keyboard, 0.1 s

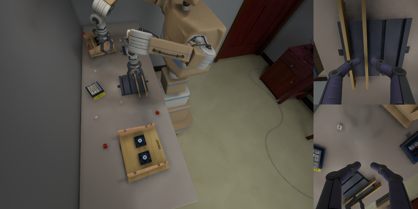R -314 679 852, 0 100 4, 52 -3 85, 21, tips 0 -19 146, 0 18 147. L -117 769 698, 0 100 0, -97 0 -25, 21, tips 0 19 145, 0 -18 146. Base. Camera 841, 4 85 52, 100 -4 0

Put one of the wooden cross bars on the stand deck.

R> x1 L> f7
